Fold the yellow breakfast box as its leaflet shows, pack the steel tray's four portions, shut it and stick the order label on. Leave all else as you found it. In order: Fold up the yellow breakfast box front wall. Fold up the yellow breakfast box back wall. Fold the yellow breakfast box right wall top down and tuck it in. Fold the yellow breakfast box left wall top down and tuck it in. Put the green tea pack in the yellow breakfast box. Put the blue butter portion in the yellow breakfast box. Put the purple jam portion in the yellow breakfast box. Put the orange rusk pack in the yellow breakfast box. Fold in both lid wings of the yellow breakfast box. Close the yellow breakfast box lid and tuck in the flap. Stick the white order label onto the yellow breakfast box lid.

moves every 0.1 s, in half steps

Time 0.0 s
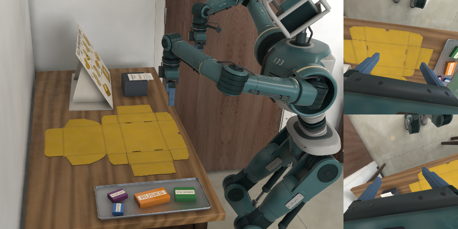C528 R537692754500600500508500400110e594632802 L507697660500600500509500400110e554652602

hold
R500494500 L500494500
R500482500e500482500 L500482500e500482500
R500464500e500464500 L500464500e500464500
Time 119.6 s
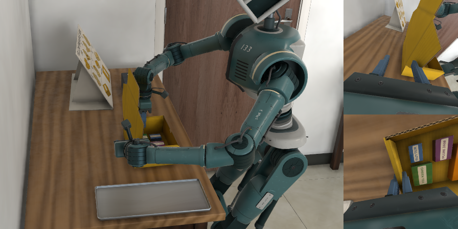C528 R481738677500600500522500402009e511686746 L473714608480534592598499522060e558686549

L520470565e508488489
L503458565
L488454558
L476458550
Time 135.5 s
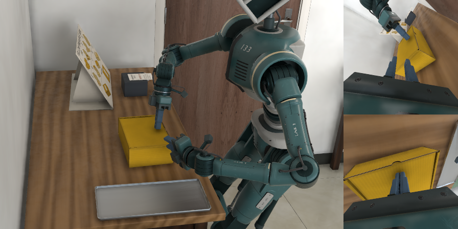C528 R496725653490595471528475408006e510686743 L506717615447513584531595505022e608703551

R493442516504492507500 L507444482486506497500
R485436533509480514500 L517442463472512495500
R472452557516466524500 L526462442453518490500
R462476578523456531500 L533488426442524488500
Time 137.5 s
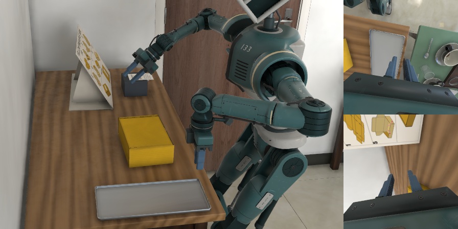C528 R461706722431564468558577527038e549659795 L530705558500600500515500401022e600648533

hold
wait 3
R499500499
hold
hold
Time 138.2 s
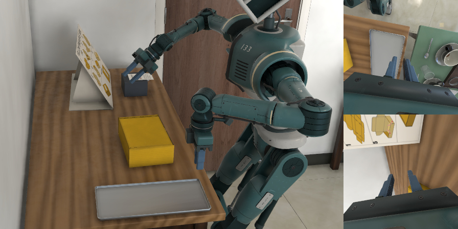C528 R461706721431564467558577527038e549659795 L530705558500600500515500401022e600648533

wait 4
L501498499
L501498499500498500500
L501498499
L500498497e503500500
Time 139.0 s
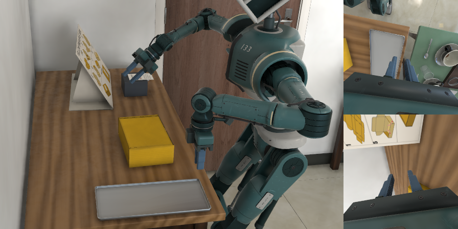C528 R461706721431564467558577527038e549659795 L530705558500600500516500401022e600649533

L500496497e503498500
L500496497500498500500e503498500
L503496497e503504500
L503496497e507502501
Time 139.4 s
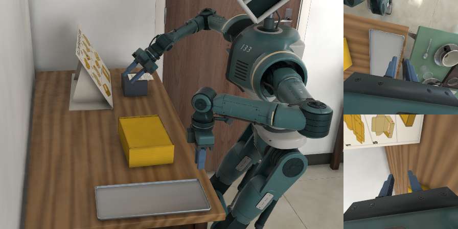C528 R461705721431564467558577527038e549659795 L530704557500600501517501401022e601649533

L503496497501498501500e504500499
L501494499e504506499
L501494499e504506499
L503496497e504504499
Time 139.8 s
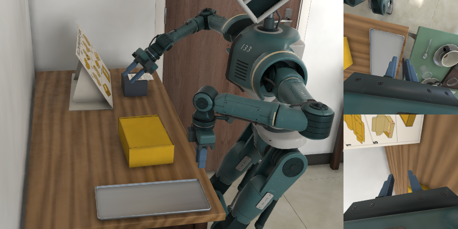C528 R461705721431564467558577527038e549659795 L530703557500600501518501402022e602650533

L501494499501498501500e501502499
L500494500
L500494500
L501496499501500499500e499506499
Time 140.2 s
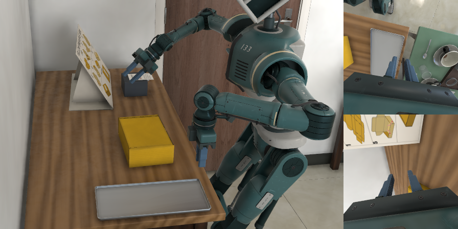C528 R461706721431564467558576527038e549659795 L531702557499600502518502402022e603650533

L500494500e499508499
L499492501503500500500e499506499
L499492501e501502499
L500494503e497504500
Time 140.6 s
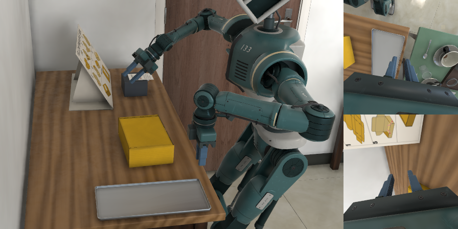C528 R461706721431564467558577527038e549659795 L531701557499600503518503402022e602651533

L500494503e496506499
L499494501e496506499
L499492501e496504499
L497490503501502501500
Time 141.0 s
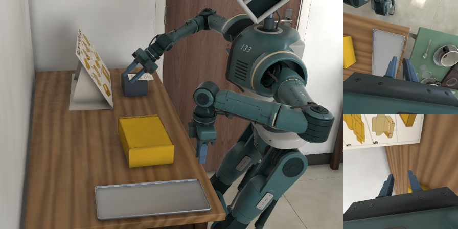C528 R461705721431564467558577527038e549659795 L530699558499600504518504402022e602652533

L497490503
L497492500
L497492500500502500500e496502501
L499490501e493506499
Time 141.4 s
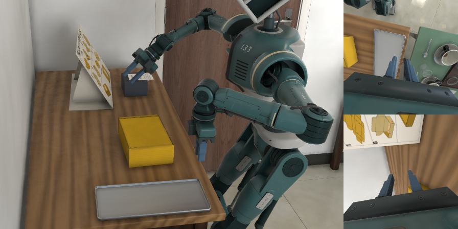C528 R461705721431564467558576527038e549659795 L530697558499600504517504402022e601653532

L499490501e494508500
L499490501499500499500
L497490500499502499500
L499492499
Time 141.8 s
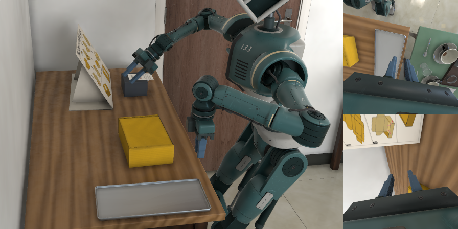C528 R461706721431564467558576527038e549659795 L529695558500600504516504401022e599656532

L500492500
L500490500497500500500
L499490499
L499492499
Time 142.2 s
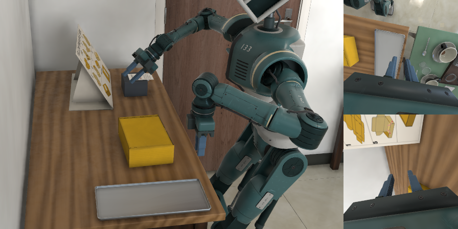C528 R461706721431564467558577527038e549659795 L529693558500600502516502401022e598658532

L501492499499502499500
L501494499
L500494497499500501500e506482497
L500494497e508474497
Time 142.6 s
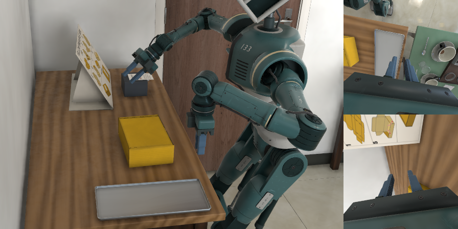C528 R461705721431564468558576527038e549659795 L529691557500600501515501401022e597657532

L501494499e504484499
L501496499499500499500
hold
L500498500
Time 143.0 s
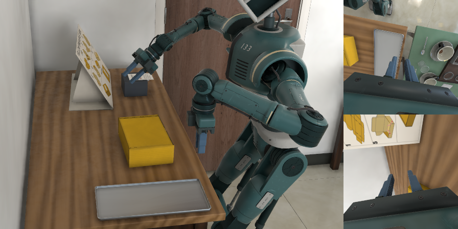C528 R461706721431564468559576527038e549659795 L529690557500600501515500401022e598656532

L500498500
hold
hold
hold
B498496497
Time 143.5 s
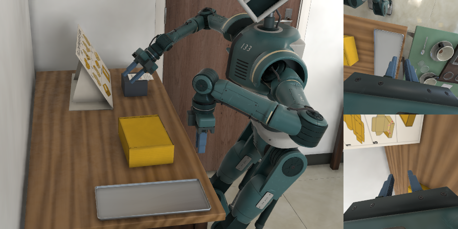C528 R461706721431564467558577527038e549659795 L529690557500600501515500401022e598656532

B494490493
B490484488
B487479484
B484474480
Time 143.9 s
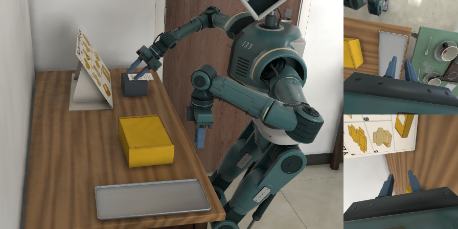C528 R466706732430564470559576525038e556659803 L529690566500600501512501401022e596656539

B482470477
B480467475
B479465474
B479465473
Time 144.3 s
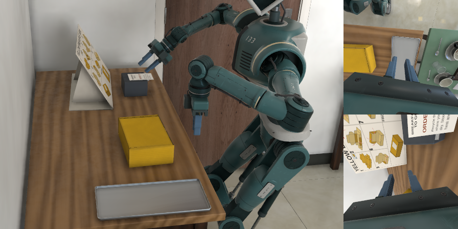C528 R476706754428564474561576521038e572659821 L528690584500600501506501400022e593656555

B480467474
B481469476
B483472479
B485476482
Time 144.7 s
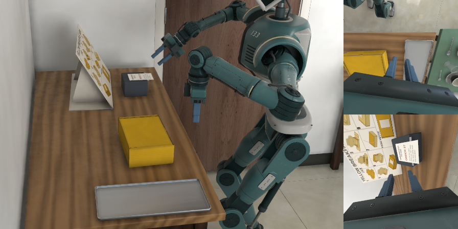C528 R491706781426564480562577516038e590659837 L528690607500600500497500400022e591656570

B489482486
B493488490
B496494495
hold
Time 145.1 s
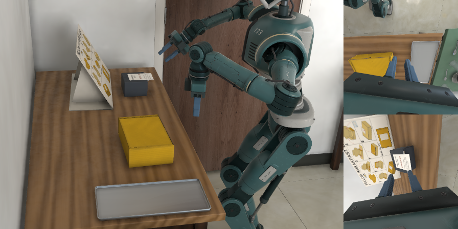C528 R497706791425564483563577514038e598659844 L529690616500600500494500400022e590656577

hold
hold
hold
hold
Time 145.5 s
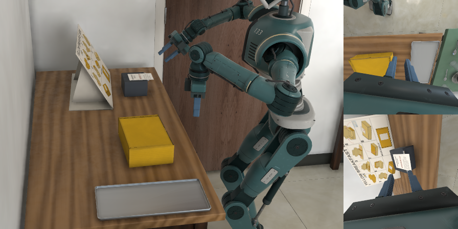C528 R497706790425564483563577514038e598659844 L529690615500600500494500400022e591656577

hold
R500502500
R496514499499500507500
R491528497497502514500
R490544496495502523500
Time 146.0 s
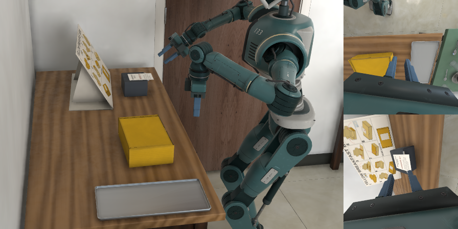C528 R496709790422560483559580513038e598660843 L529690615500600500494501400022e591656577

R487554493495502528500e501542496
R487558490493502530500e501562490
R484556490492502531500e506574486
R482552493493500533500e513586479
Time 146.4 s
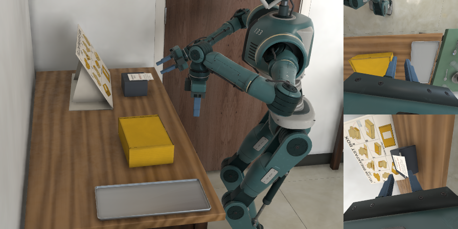C528 R493721788411541481541591508038e598672841 L529690615500600501494501400022e591656577

R474540492496500530500
R467528493496502524500
R465514493497502517500
R467506493499500510500
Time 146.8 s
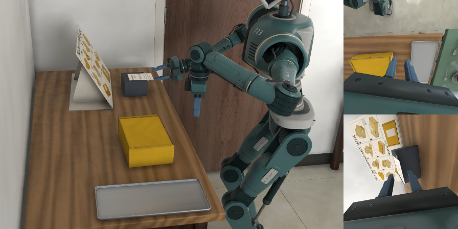C528 R487727787405526480525597505038e598688835 L529690615500600501494501400022e591656577

R472500495499500507500
R479500496
R489500497500500503500
hold
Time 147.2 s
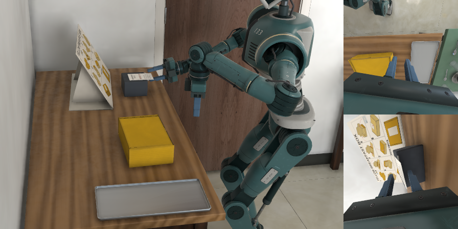C528 R482728785404521480521598504038e596692833 L529690615500600500494500400022e591656577

hold
R501500501500500500462
hold
hold
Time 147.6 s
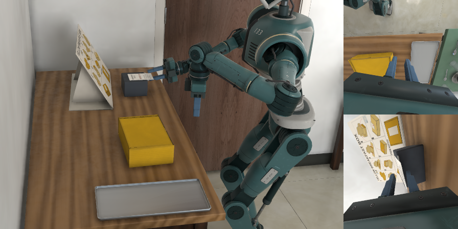C528 R482728786404521480520598504025e596692833 L529690615500600500494500400022e591656577

hold
hold
hold
hold
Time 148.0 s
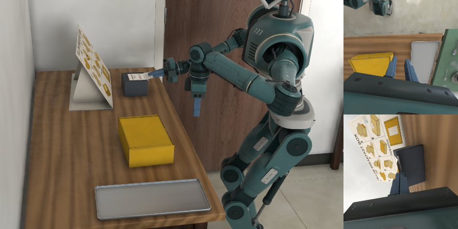C528 R482728786404521480520598504000e596692833 L529690615500600500494501400022e591656577

hold
hold
hold
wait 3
R500490500
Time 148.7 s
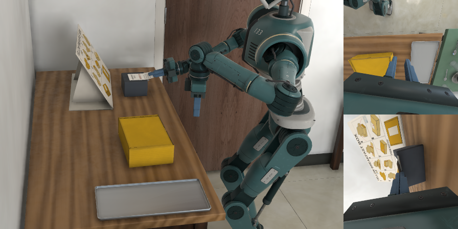C528 R482728786404521480520598504000e596692833 L529690615500600500494501400022e591656577

R504474501
R510454501
R517436503
R518428496
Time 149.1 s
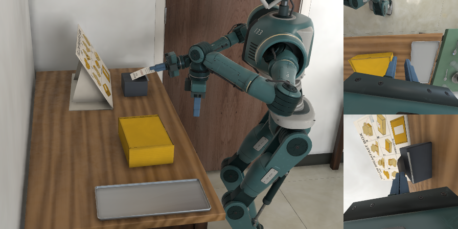C528 R484718786404521480520598504000e597685836 L529690615500600500494500400022e591656577

R518428481
R514444449
R508472412e459514485
R503488388500498500500
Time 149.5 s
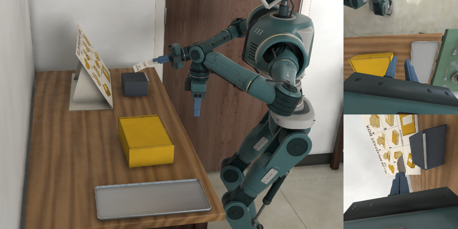C528 R487707775404521480520598504000e593681837 L529690615500600500494500400022e591656577

R501492385
R502492384
R502490384
R501492385500498500500
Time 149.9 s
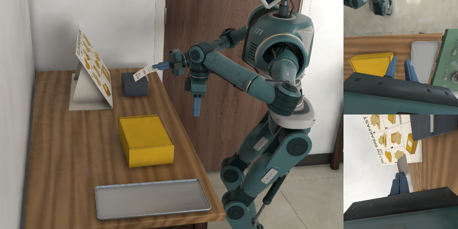C528 R488705750404521479520598504000e580693826 L529690615500600500494500400022e591656577

R501492385e434544421
R501492385e436538414
R501490385
R503492385499498499500
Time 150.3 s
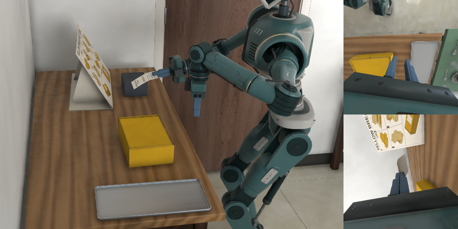C528 R488703725405521479520598504000e566702807 L529690615500600500494500400022e591656577

R503492385
R501492385
R502492384500498500500e462508393
R502492387e468500396
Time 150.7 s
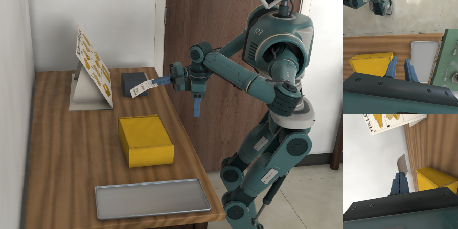C528 R488702700405521477521598504000e558707784 L529690615500600500494500400022e591656577

R501490385e477494393
R502492384500498500500e484490391
R503492385
R503492394
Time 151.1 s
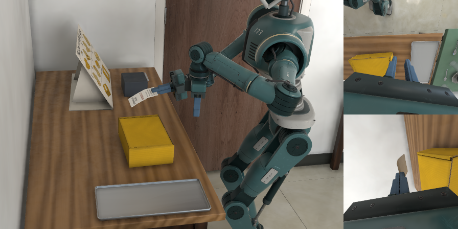C528 R489700674405521477520598505000e554705760 L529690615500600500494500400022e591656577

R502492404
R501496425500498500500
R501498450
R500498475
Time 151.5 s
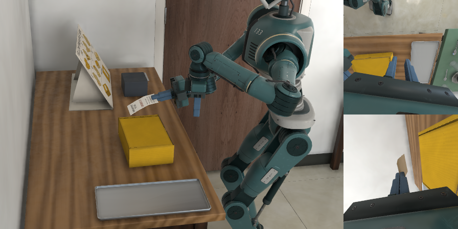C528 R490699658405521476520598505000e555701744 L529690615500600500494500400022e591656577

hold
hold
hold
hold
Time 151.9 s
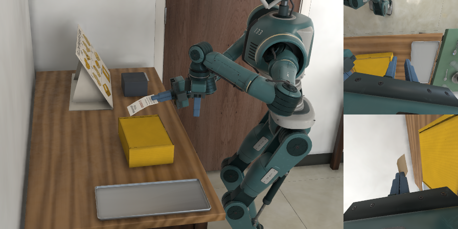C528 R490698657405521476520598505000e555700743 L529690615500600501494501400022e591656577

hold
R499500501
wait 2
R500504500 L499500501500500500478
R500518500 L483506509503498500500
R500534500 L465514519504494501500
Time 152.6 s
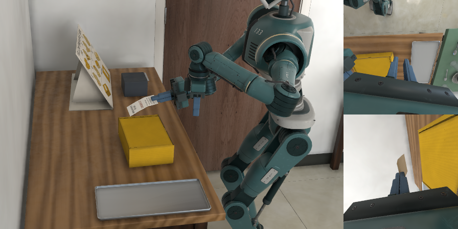C528 R489699657405521476520598505000e556701743 L529690615500600501494501400016e589657577

R501558499500498500500 L442524530506490500500e437552522
R501572499 L423530539508486500500e425550530
R503572500 L408536547510484501500e421540537
R506560500 L403538550511482503500e420532544
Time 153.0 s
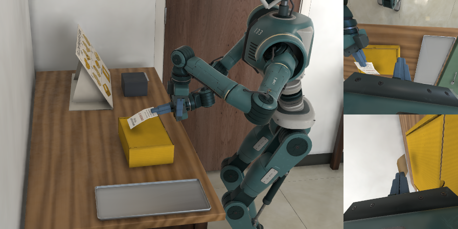C528 R490713657405521475520598505000e559705744 L512697624500600507504507400000e573667583

R510548501 L401538552511482503500
R511538503 L403538550511482503500
R510528501 L403540550511482503500
R507520501 L404542552509482503500
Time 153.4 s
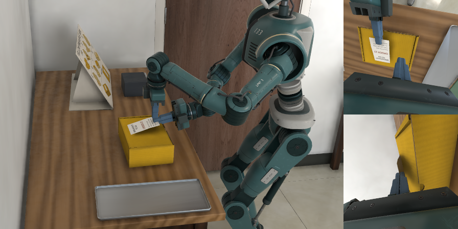C528 R492722657405521475520598505000e561707744 L491705635497599516517516403000e557674595

R503510500 L414550559509486503500
R500504500 L430558566506490503500
R500500500 L454566564503494503500
L475566560
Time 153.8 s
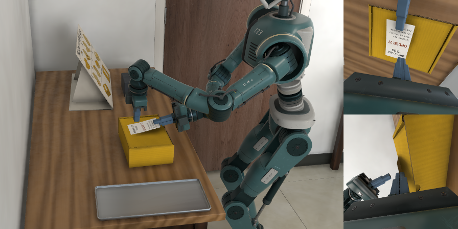C528 R492724657405521475520598505000e562708744 L477715646496598519524520405000e546679608

L490560538
L494548517501500501500
L499536501
L500526500
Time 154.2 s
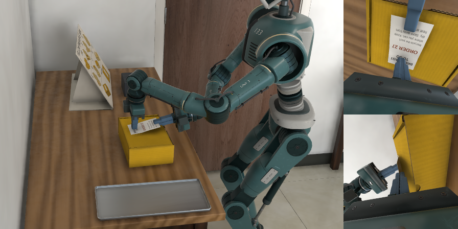C528 R492724657405521475520598505000e562708744 L475727653495598520525521405000e546683612

L500514500
hold
hold
R500502500
hold
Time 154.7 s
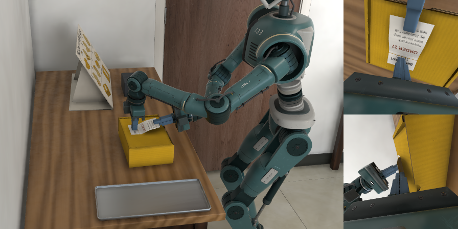C528 R492724657405521475520598505000e562708744 L475728653494598520525521405000e546683612

hold
R497500500
R497500500500500500512
hold
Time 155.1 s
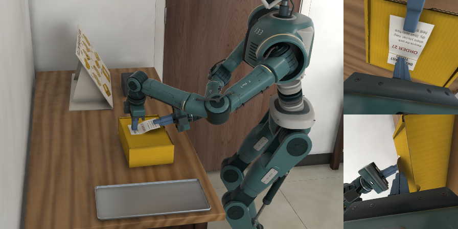C528 R492724657405521475520598505001e562708744 L475728653494598520525521405000e546683612

hold
hold
hold
hold
